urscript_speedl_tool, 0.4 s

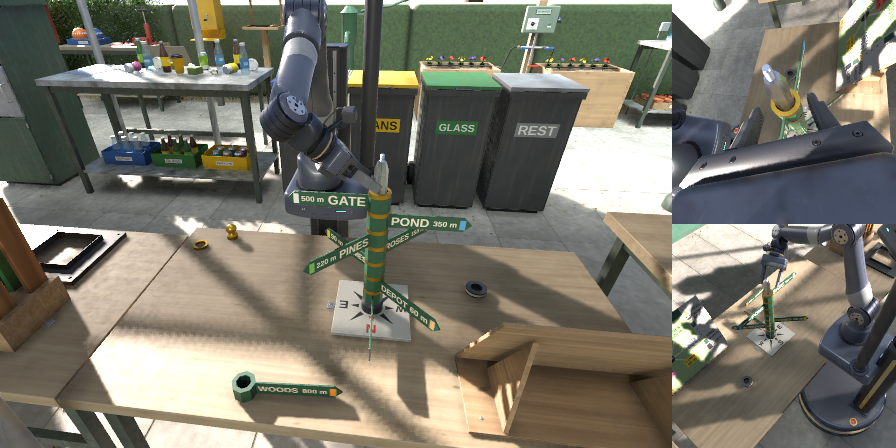R 69 336 705, 74 65 19, 24 1 -97, 64. Base. Camera 729, 0 54 84, 100 0 0

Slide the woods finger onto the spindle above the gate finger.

speedl(in_tool([-0.145, 0.057, -0.154, -0.17, 0.15, 0.27]), a=5)
rq_move(113)
set_base([0.000, 0.000, 0.000])
